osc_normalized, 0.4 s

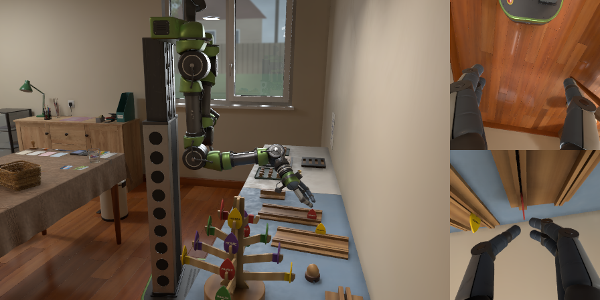R 550 -324 870, 66 -12 -74, 23 97 5, 14, tips 0 -16 145, 12 15 146, -12 15 146. L 17 422 887, 0 0 -100, -100 0 0, 126, tips 0 75 145, 12 -74 147, -12 -74 147. Base. Camera 273 -1616 1404, -5 97 -24, 100 5 0

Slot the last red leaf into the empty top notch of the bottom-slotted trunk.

[0.004, 0.006, -0.096, 0.004, -0.012, 0.014, 0.78, 0.000, 0.000, 0.000, 0.000, 0.000, 0.000, 0.000, 0.000, 0.000, 0.000, 0.000, 0.000, 0.000, 0.000, 0.000, -1.00, 0.000, 0.000, 0.000, 0.000, 0.000, 0.000, 0.000, 0.000, 0.000, 0.000, 0.000, 0.000]
